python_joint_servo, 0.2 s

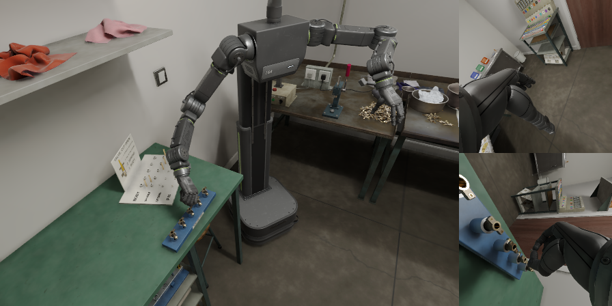R joints -20 36 31 82 67 -39 -86, 384 -597 103, 29 -52 -81, 87 49 0, 0, tips 15 32 90, 16 45 92, 5 37 55, -8 35 50, -18 34 45. L joints 80 61 -87 118 50 -69 65, 524 221 316, 0 0 -100, -100 0 0, 81, tips 13 10 103, 18 -89 104, 3 -90 105, -11 -90 102, -24 -88 86. Torso joints 930. Base. Camera 1047 -675 880, -71 30 -64, 44 90 -6
right.servo_j([-0.349, 0.635, 0.540, 1.434, 1.170, -0.675, -1.493])
right.gripper.move(0.000)
right.move_thumb(0.015, 0.032, 0.090)
right.move_index(0.016, 0.045, 0.092)
right.move_middle(0.005, 0.037, 0.055)
right.move_ring(-0.008, 0.035, 0.050)
right.move_little(-0.018, 0.034, 0.045)
left.servo_j([1.395, 1.056, -1.518, 2.057, 0.874, -1.200, 1.126])
left.gripper.move(0.081)
left.move_thumb(0.013, 0.010, 0.103)
left.move_index(0.018, -0.089, 0.104)
left.move_middle(0.003, -0.090, 0.105)
left.move_ring(-0.011, -0.090, 0.102)
left.move_little(-0.024, -0.088, 0.086)
torso.move(0.930)
base.move(0.000, 0.000, 0.000)

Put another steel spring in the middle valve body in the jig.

right.servo_j([-0.415, 0.715, 0.462, 1.437, 1.234, -0.567, -1.440])
right.move_thumb(0.015, 0.034, 0.089)
right.move_index(0.017, 0.042, 0.090)
